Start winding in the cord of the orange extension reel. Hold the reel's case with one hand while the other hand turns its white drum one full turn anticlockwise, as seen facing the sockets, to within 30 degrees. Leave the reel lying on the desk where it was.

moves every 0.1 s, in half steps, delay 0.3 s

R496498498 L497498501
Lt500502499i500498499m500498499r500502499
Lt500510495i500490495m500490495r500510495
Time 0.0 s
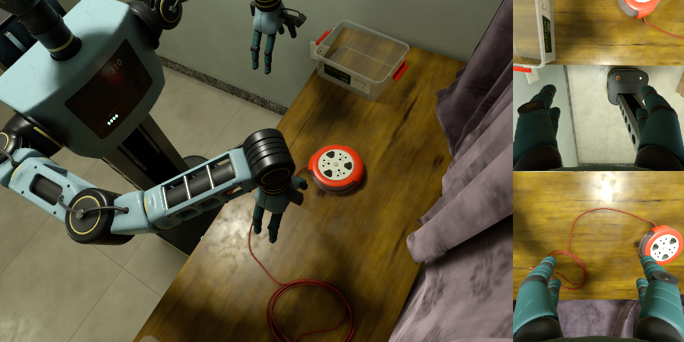C563 R487665312500600500553500585112t519434631i519566631m481566631r481434631e413625297 L487658417500600500447500415111t519566631i519434631m481434631r481566631e457616487

L496500500t500520489i500480489m500480489r500520489
Lt500524484i500476484m500476484r500524484
Lt500518487i500481486m500481486r500519486
R497500501
hold
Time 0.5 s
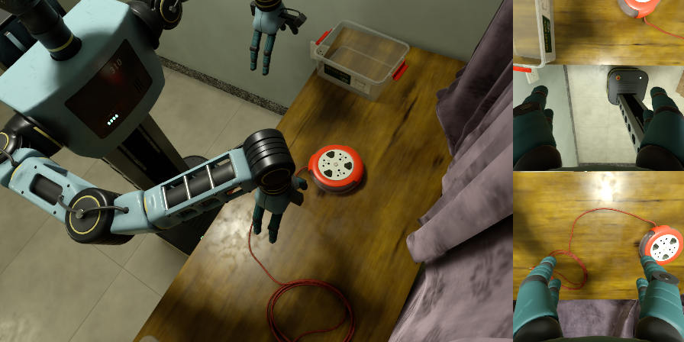C563 R487664311500600500553500585112t519434631i519566631m481566631r481434631e413625297 L487658417500600500447500415111t519581624i519421625m481421625r481579625e457616487

hold
Lt500498502i500501501m500498498r500499501
Lt500487510i500511509r500489509
Lt500478515i500518512r500482512
Lt500481512i500518512r500482512
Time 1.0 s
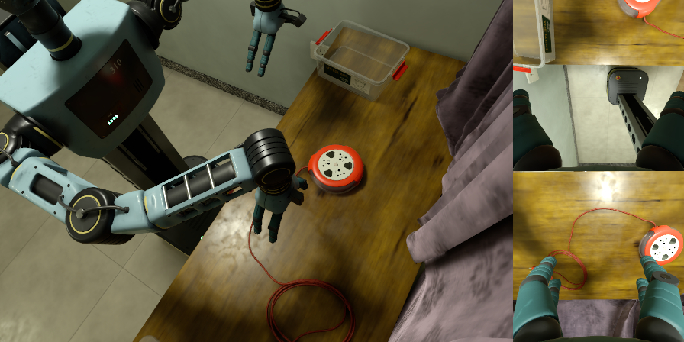C563 R487665312500600500553500585112t519434631i519566631m481566631r481434631e413625297 L487658417500600500447500415111t519594613i519408614m481408614r481593614e457616487

Lt500481508i500519510r500485508
Lt500484504i500520508r500487505
Lt500486502i500520507r500490503
Lt500486501i500520506r500491503
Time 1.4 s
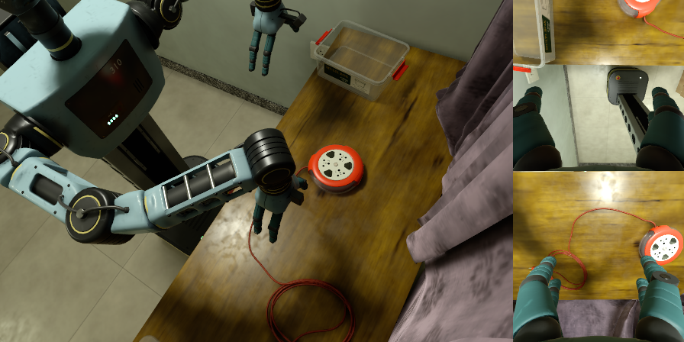C563 R487665312500600500553500585112t519434631i519566631m481566631r481434631e413625297 L487658417500600500447500415111t519575627i519422625m481408614r481578625e457616487

Lt500489500i500521504r500491502
Li500521502r500492501
Li500521501r500493501
Li500521499r500493500
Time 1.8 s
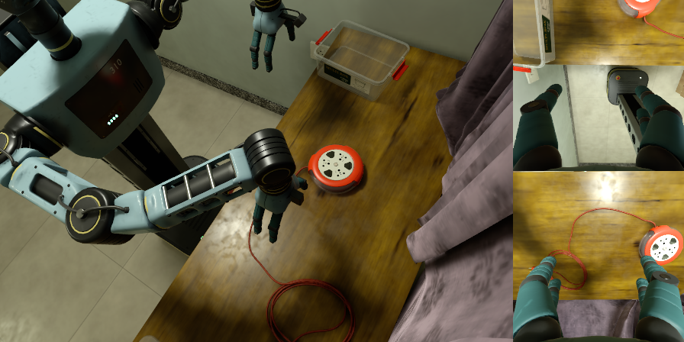C563 R487665312500600500553500585112t519434631i519566631m481566631r481434631e413625297 L487658417500600500447500415095t519556631i519444634m481408614r481565630e457616487

Li500521498r500493500
Li500520496r500493499
Li500520495r500495500
Li500519493
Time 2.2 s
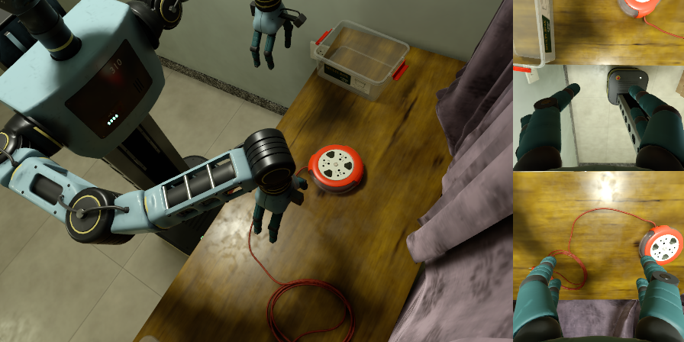C563 R487665312500600500553500585112t519434631i519566631m481566631r481434631e413625297 L487658417500600500447500415063t519549631i519469636m481408614r481556631e457616487

Li500518492r500499500
L493498501i500518491
Li500515490
Li500511491
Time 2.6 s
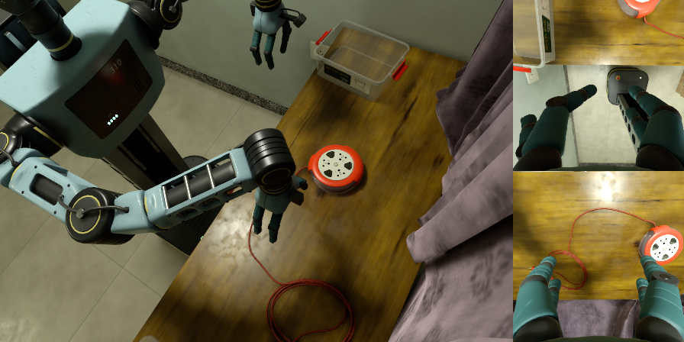C563 R487665312500600500553500585112t519434631i519566631m481566631r481434631e413625297 L487658417500600500447500415040t519549631i519493631m481408614r481549631e457616487

Li500507493
Li500505493
Li500504493
Li500503494
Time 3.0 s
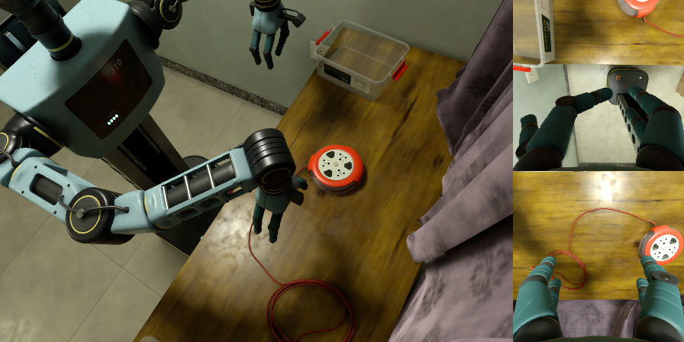C563 R487665312500600500553500585112t519434631i519566631m481566631r481434631e413625297 L486658417500600500447500415021t519549631i519511620m481408614r481549631e457617487

R498502506499498497500t500512500i500488500m500488500r500512500 L500506496498496499500i500503493
R501510513499494493500 L505524489494490499500i500503493e499502502
R505524528497490488500t500511499i500489499m500489499r500511499 L514546478485482500500i500503493e495494502
R512536542496486483500t500510499i500490499m500490499r500510499 L526568463478474501500i500502493e499498502
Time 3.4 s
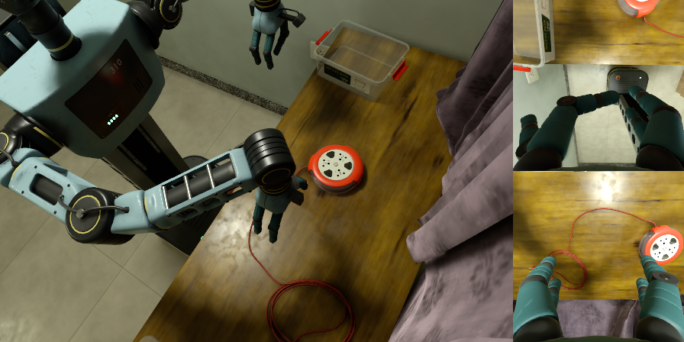C563 R487665312500600500553500585112t519434631i519566631m481566631r481434631e413625297 L486658417500600500447500415016t519549631i519517613m481408614r481549631e457617487

R516544555496482479500t500504501i500495501m500495501r500505501 L536580450471468503500i500502493e509502493
R518548560495478476500t500517500i500475500m500475500r500525500 L546582439469464502500i500501493e520496484
R518550560495478476500t500505500i500494500m500494500r500506500 L551576431467462501500i500501493e527480472
R518550560493478475500t500517498i500475497m500475497r500525497 L554566423467462501500i500501493
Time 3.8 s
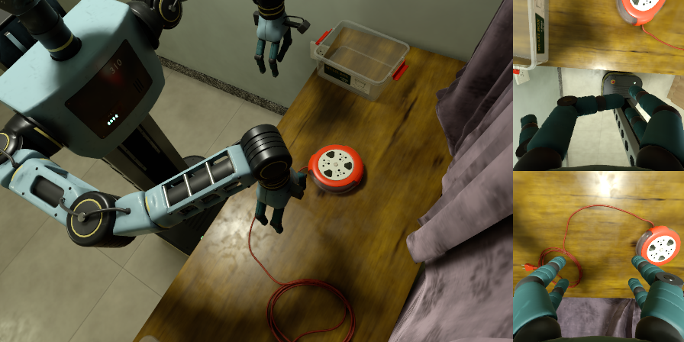C563 R488668316506600498549499587086t519449631i519552631m481552631r481448631e412627296 L489665414500600493455494411013t519549631i519520604m481408614r481549631e457616487

R518550560495478476500t500494500i500508499m500508499r500492499 L558556416467462501500i500500493
R518548560495478476500 L559550412467462501500i500500493
R518550560495478476500t500490500 L562542409468462499500i500500493
R520550561493478475500 L565536408466462499500i500500493
